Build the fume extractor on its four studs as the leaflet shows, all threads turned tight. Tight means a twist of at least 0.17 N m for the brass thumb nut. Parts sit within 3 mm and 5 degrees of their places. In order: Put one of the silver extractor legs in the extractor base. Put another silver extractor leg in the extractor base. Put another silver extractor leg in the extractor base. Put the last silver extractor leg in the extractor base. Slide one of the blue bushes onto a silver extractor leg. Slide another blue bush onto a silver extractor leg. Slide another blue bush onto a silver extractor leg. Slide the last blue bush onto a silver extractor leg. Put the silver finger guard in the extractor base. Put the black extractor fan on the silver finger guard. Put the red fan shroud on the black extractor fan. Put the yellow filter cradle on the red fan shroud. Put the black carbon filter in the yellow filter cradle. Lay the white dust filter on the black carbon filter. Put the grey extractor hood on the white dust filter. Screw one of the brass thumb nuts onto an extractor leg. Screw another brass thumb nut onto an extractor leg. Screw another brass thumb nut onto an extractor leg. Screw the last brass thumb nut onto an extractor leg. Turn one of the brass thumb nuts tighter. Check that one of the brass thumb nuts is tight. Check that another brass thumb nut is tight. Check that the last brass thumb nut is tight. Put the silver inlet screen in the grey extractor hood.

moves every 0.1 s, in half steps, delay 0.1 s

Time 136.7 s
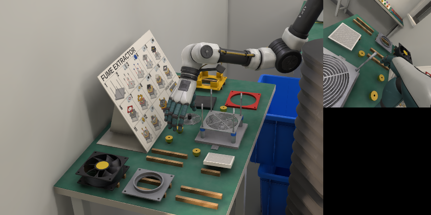C530 R506706578496600497460496409096t515474615i522620615m504621616r487621613l471618591e592666611

B536521514
B531517512
B522512508
B511506504
hold
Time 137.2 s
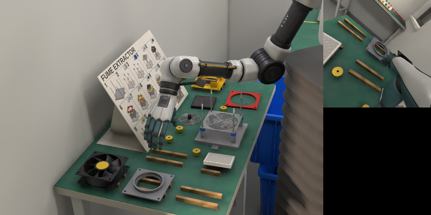C530 R493707559497600498463497407096t515474615i522620615m504621616r487621613l471618591e579666598

B500500500
B501501501
B502501501
B504502501
B505503502
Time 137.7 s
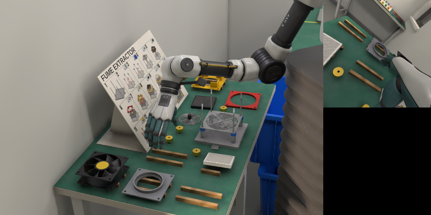C530 R493706559497600497463496407096t515474615i522620615m504621616r487621613l471618591e578666596

B505503502
B506503502
B506503502
B506503503
B507504503
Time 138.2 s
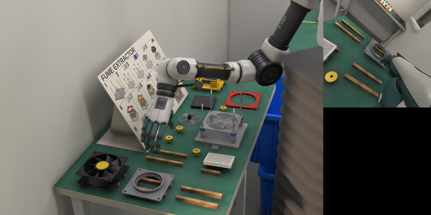C530 R490706555497600497464496407096t515474615i522620615m504621616r487621613l471618591e575666593

B508505503
B508505503
B509505503
B509505503
B509505504
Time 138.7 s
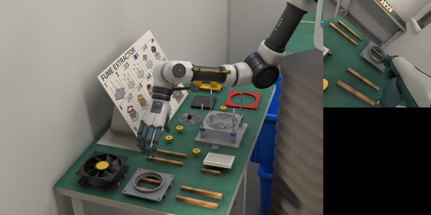C530 R487706549497600497465496406096t515474615i522620615m504621616r487621613l471618591e571666589

B509505504
B509505503
B509505503
B509505504
B509505504
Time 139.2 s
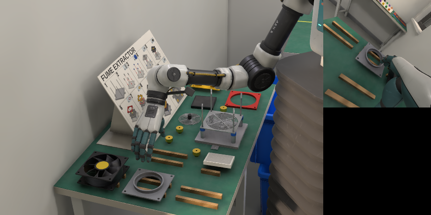C530 R483706543497600497467496406096t515474615i522620615m504621616r487621613l471618591e567666584

B509505503
B509505503
B509504503
B508504503
B507504503
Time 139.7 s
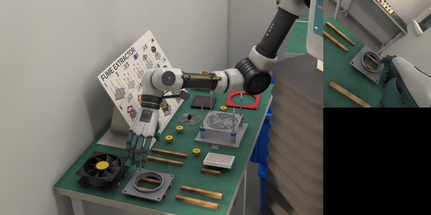C530 R479707537497600497468496405096t515474615i522620615m504621616r487621613l471618591e563666579

B507504503
B506504503
B505503502
B505503502
B505502502
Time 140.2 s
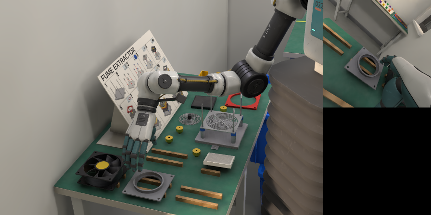C530 R477706532497600497469496405096t515474615i522620615m504621616r487621613l471618591e560666575

B504502501
B503502501
hold
hold
hold
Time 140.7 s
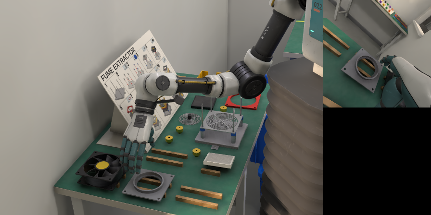C530 R476706531497600497469496405096t515474615i522620615m504621616r487621613l471618591e559666574

hold
hold
hold
hold
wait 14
R500492498
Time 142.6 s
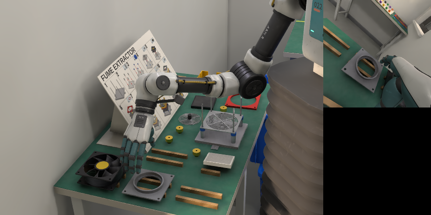C530 R476706531497600497469496405096t515474615i522620615m504621616r487621613l471618591e559666574

R491472497
R477454496500502502500
R444462492500504502500
R415486489500504502500
R398504487500506502500
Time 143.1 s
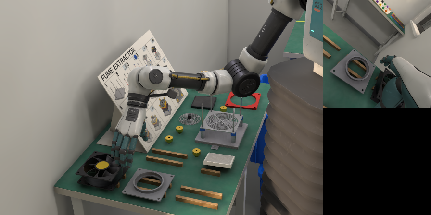C530 R465700530496600497467496406096t515474615i522620615m504621616r487621613l471618591e549661571

R400516487500506502500
R417520490501504504500
R440518492501504504500
R469510495
R491502497
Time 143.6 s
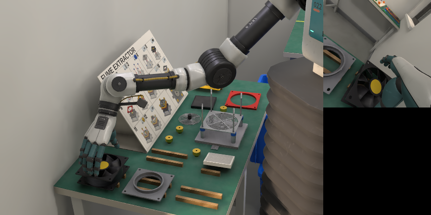C530 R446705528495600498464496407096t515474615i522620615m504621616r487621613l471618591e532648562

hold
hold
hold
hold
R502510498
R500522498498500500500
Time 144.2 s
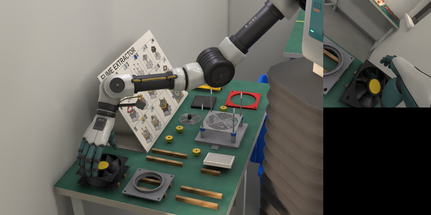C530 R445706528494600498464496407096t515474615i522620615m504621616r487621613l471618591e532648562

R502526498
R502520500
R504514499500500502500
R502506500
R504502497
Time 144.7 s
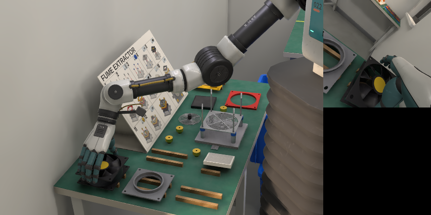C530 R445712528494600497464495407096t515474615i522620615m504621616r487621613l471618591e531647561

hold
hold
R502496500t500502502i500496503m500495504r500494504l500497503
Rt500505503
Ri500496503m500495503
Ri500501500m500501499r500497502l501496504
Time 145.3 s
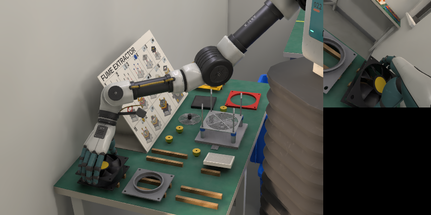C530 R445712528494600497464495407096t516476617i521616618m504616620r487616616l471615594e531646561

Rt500506502i499499499m500500498
Rt500512504i499495501m500499499
Rt500514504i499493502m500497500
R504494499t500513504i500493503m500496502r500498501l500498501
R502492500r500495502
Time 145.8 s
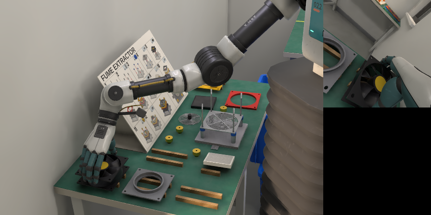C530 R445712528494600497464495407096t515483619i521615617m504615618r487615617l472612597e531647561

R502492500i500492504m500497502r501494502l499498501
R502492500t500510503i500491504m500497501l499499501
R502492500t499511503i500491504m500497501
R502492500r500496501l500499501
R502490500
R502488498
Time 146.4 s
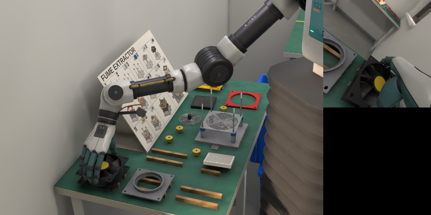C530 R445712528494600497464495407096t516484620i521615618m504614620r487613618l472609599e531647561

R502484498
R504480497
R504472499
R502468500t497511503
R502472500
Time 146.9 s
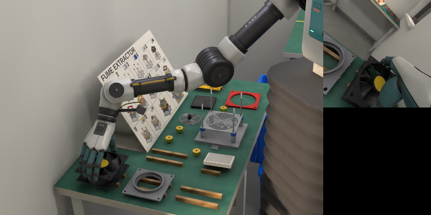C530 R445708528494600497464495407096t516484620i521615618m504614620r487614618l472608599e532648562

R502482500
hold
hold
hold
R515476505500498500500
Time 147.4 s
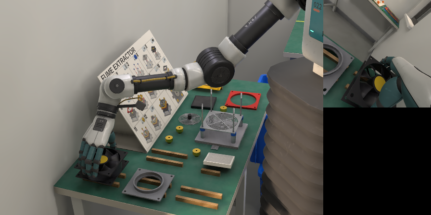C530 R445706528494600497464495407096t515484620i521615618m504614620r487614618l472608599e532648562

R530456511500496500500
R548438520500494500500
R559426524500494500500
R563420525500492500500
R563416525500492498500
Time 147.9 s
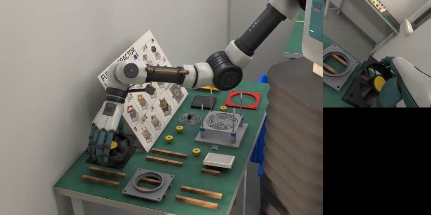C530 R456692533494600496468495405096t515484620i521615618m504614620r487614618l472608599e542656572

R564418527500492498500
R564420531500492498500
R561424534500492498500
R553430535500494498500
R544444531500494498500
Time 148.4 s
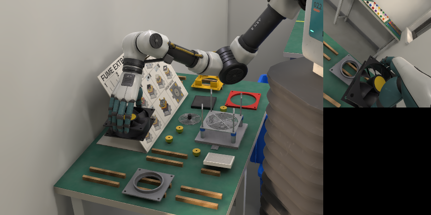C530 R471673541494600496474494404096t515484620i521615618m504614620r487614618l472608599e547657589

R532460523
R518476511
Rt499511503r500495502
hold
hold
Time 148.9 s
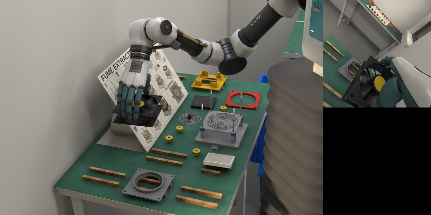C530 R475668544495600495476494403096t515483620i521615618m504614620r487613618l472608599e547655596

B497501498
B488503492
Rr501494502 B475507483
B462511475
B453513469
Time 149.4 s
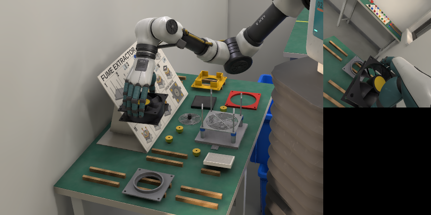C530 R488669553496600496470495405096t515483620i521615618m504614620r487613618l472608599e561655601

B446515465
B442517462
B442517462
B446516463
B452514467
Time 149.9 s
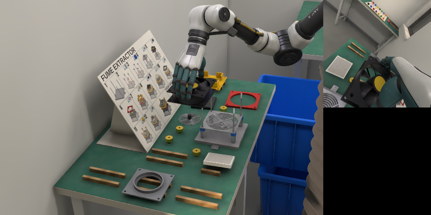C530 R523668571495600496458494409096t515483620i521615618m504614620r487613618l472608599e603655608

B461512473
B471509481
B485504490
hold
hold
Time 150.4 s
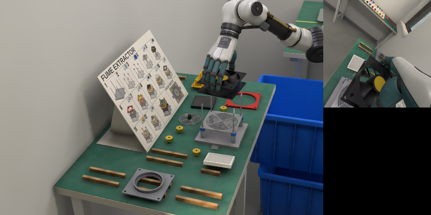C530 R539668578494600497452494412096t516483620i521615619m504614620r487613618l472608599e622655610

hold
hold
hold
Rt498510503m500499501r500493502
hold
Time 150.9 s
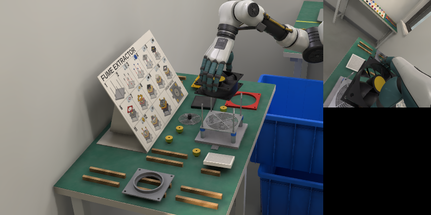C530 R539668578494600497453494412096t516483620i521615619m504614620r487613618l472608599e622655610

hold
hold
hold
R512512512500486500500
R521528525498474500500
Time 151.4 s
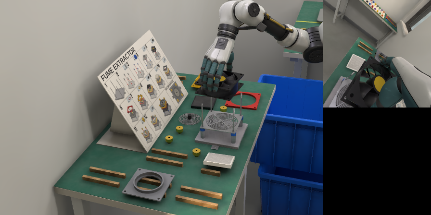C530 R539670579495600496456494411096t515482620i521614619m504614621r487613618l472608599e622655611

R518538523498478500500
R510534510500490500500
R504520499
hold
hold
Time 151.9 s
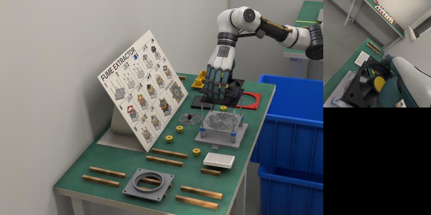C530 R541678582495600495465494407096t515482620i521614619m504614621r487613618l472608599e625654614

hold
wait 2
Rm500500499
hold
R504492497
hold
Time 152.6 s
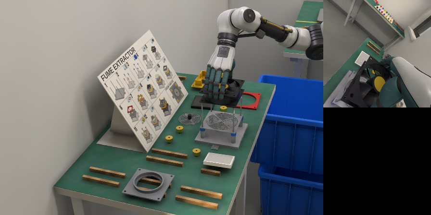C530 R542677582495600495465494407096t515482620i521614619m504614620r487613618l472608599e625654614

hold
hold
R502496498500498500500
R499498496
R499500496
hold
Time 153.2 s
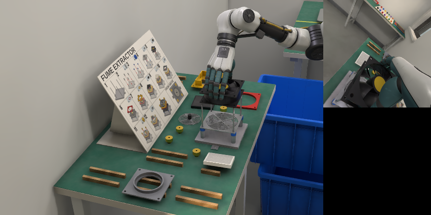C530 R541678582496600495465494406096t515482620i521614619m504614620r487613618l472608599e624655613

R502500498
R502500498
R504504497
R504504499
hold
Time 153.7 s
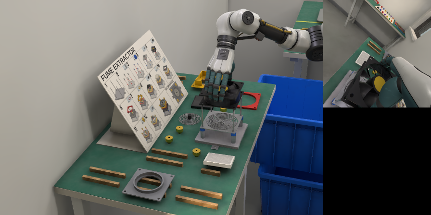C530 R541680582496600495465494406096t515482620i521614619m504614620r487613618l472608599e625655613

R502496498
R502494498
hold
hold
R502510498
R502528498
